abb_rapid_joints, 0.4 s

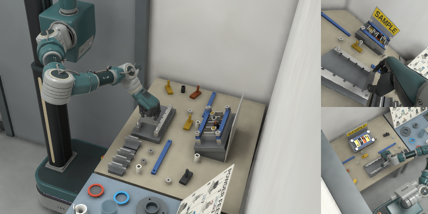R joints 103 57 -116 130 46 -66 86, 481 -142 101, 1 0 -100, 100 0 1, 25, tips 15 20 124, 16 73 125, 6 45 62, -10 42 56, -22 41 51. Torso joints 633. Base. Camera 909 -1338 1170, -24 74 -63, 94 34 5
MoveAbsJ [102.5,56.6,-116.3,129.6,45.6,-66.2,86.1], vmax, fine, tool0;
g_MoveTo 24.6;
Set_thumb [15.1,19.5,124.4];
Set_index [15.6,72.8,125.4];
Set_middle [6.3,45.4,62.4];
Set_ring [-10.0,41.9,56.1];
Set_little [-21.8,41.0,51.1];
Set_torso [633.0];
Set_base [0.0,0.0,0.0];

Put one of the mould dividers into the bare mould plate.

MoveAbsJ [100.3,56.3,-116.7,128.9,43.0,-65.8,87.6], vmax, fine, tool0;
g_MoveTo 9.2;
Set_thumb [16.4,38.4,120.6];
Set_index [17.5,55.2,121.4];
Set_middle [6.3,44.6,62.9];
Set_ring [-10.1,42.1,55.9];
Set_little [-21.1,40.2,51.7];
Set_base [0.0,-0.1,0.0];
